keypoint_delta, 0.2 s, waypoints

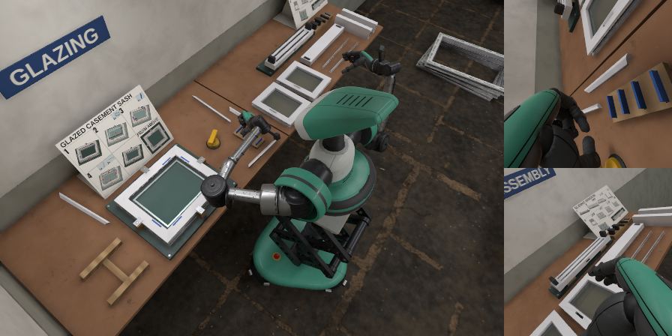R 479 961 1215, -84 52 16, 19 0 98, 96, tips 15 -12 123, 21 106 124, 4 106 125, -13 107 122, -28 104 102. L 12 1149 955, -55 83 8, -18 -2 -98, 0, tips 18 -35 104, 19 -56 106, 6 -43 73, -10 -40 65, -21 -39 59. Base. Camera 1263, 4 84 54, 100 -5 0

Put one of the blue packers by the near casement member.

R499499500500501500500501500 L499500499500501496502501506t500502502i499495502m500499502r500499501l500500501 B459462506
